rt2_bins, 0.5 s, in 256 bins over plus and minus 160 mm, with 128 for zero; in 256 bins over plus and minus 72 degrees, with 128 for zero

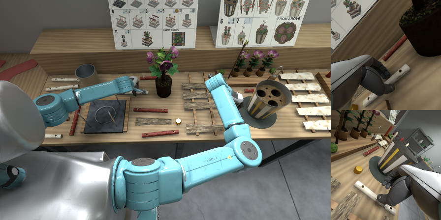R 437 -611 73, 0 -4 -100, -3 -100 4, 27, tips 15 25 124, 21 67 126, 4 68 125. L 585 -137 21, 4 0 -100, -100 2 -4, 27, tips 15 -26 125, 21 -67 126, 4 -68 125. Base. Camera 2 -293 787, 51 -1 -86, -2 -100 -1

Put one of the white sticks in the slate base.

0 128 128 128 128 128 128 183 128 128 128 128 128 128 128 128 128 128 128 121 128 128 128 183 128 128 128 128 128 128 128 128 128 128 128 128
